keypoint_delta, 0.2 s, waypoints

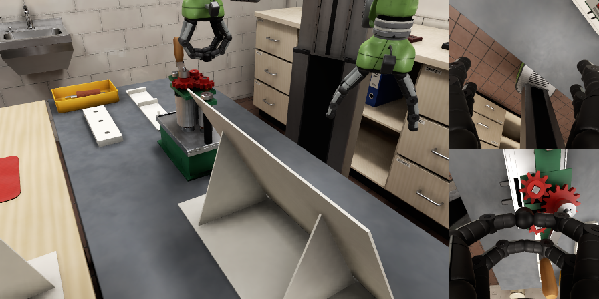R -50 237 820, 0 100 0, -92 0 -39, 16, tips 19 -15 130, 18 17 131, -18 5 130, -18 -5 131. L 284 286 597, 0 100 0, -93 0 37, 126, tips 18 74 147, 18 -74 147, -18 -74 147, -18 74 147. Base. Camera 1345, 0 52 85, 100 1 0

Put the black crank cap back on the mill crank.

R443500506486500491510500509t500515491i500477486m500478484r500523483 L501500500500500501499500499 B500500500
